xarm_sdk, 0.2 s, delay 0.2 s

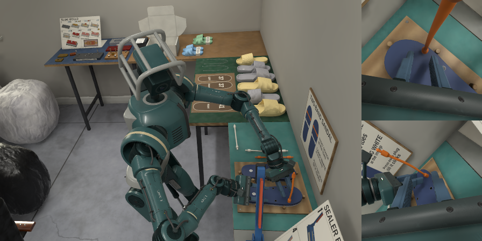R 497 -142 133, 91 25 -34, 2 -83 -56, 36. L 588 -53 63, 42 -39 -82, -77 -63 -9, 30. Base. Camera 461 -937 1088, -27 76 -60, 96 27 -9
right.set_servo_cartesian([497.2, -141.7, 133.0, -121.0, -48.9, -50.0])
right.set_gripper_position(280)
left.set_servo_cartesian([587.9, -52.5, 62.8, -174.0, -34.5, -53.9])
left.set_gripper_position(234)
base.move(0.0, 0.0, 0.0)

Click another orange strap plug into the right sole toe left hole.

right.set_servo_cartesian([494.0, -120.6, 157.8, -98.3, -18.7, -68.8])
left.set_servo_cartesian([571.6, 13.0, 99.2, -156.5, -16.8, -81.7])
base.move(-0.1, 0.0, 0.0)
